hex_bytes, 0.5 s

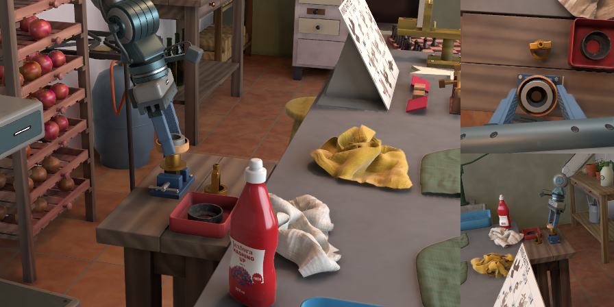R -96 475 1283, 29 96 -4, -11 -1 -99, 57. Camera 565, 1 36 93, 100 -2 0

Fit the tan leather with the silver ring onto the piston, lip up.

7C37F78F1800800800875
